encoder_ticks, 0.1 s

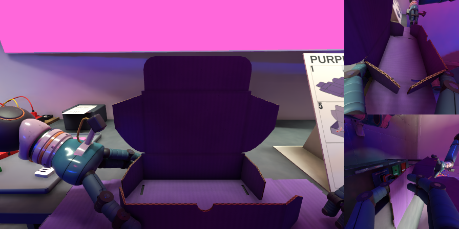R joints 22 65 -23 92 125 -69 -90, 393 -260 14, 1 85 -53, 0 53 85, 22, tips 0 -20 146, 12 19 147, -12 19 147. L joints 54 55 -59 94 129 -43 16, 448 51 35, -2 -89 -46, -100 -2 7, 126, tips 0 83 141, 12 -68 147, -12 -68 146. Torso joints 470. Base. Head 0 17. Camera 201 0 245, 96 0 -30, 0 -100 0
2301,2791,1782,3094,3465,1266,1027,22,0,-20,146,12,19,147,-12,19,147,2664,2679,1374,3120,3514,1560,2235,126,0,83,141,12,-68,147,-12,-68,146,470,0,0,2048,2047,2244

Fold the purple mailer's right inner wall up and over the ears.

2305,2812,1782,3112,3464,1271,1045,15,0,-17,146,12,14,147,-12,14,147,2664,2678,1373,3119,3515,1560,2237,119,0,74,144,12,-67,148,-12,-53,149,470,0,0,2048,2047,2244
